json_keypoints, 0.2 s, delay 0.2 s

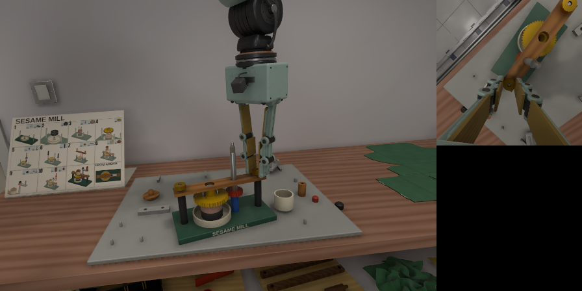R 413 -685 142, 0 -1 -100, 77 64 0, 27. Base. Camera -128 -548 372, 95 -7 -30, -10 -99 -6
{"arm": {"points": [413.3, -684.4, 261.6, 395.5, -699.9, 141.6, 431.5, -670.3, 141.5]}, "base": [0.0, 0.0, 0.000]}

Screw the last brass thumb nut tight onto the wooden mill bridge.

{"arm": {"points": [413.5, -684.6, 261.7, 391.4, -703.1, 141.7, 435.8, -667.5, 141.6]}, "base": [0.0, -0.2, 0.000]}
